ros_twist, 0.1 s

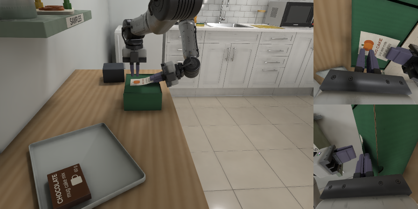R 90 18 94, 91 28 -30, -28 -9 -96, 0. L 162 45 124, 0 0 -100, -96 -29 0, 9. Base. Camera -95 818 402, 18 -87 -47, -98 -22 3

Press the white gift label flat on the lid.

right_twist: {linear: {x: 0.001, y: 0.002, z: -0.010}, angular: {x: -0.05, y: -0.05, z: -0.01}}
right_gripper: {position: 0.000}
left_twist: {linear: {x: 0.000, y: -0.006, z: -0.067}, angular: {x: 0.00, y: 0.00, z: 0.00}}
left_gripper: {position: 0.010}
cmd_vel: {linear: {x: 0.000, y: 0.000}, angular: {z: 0.00}}
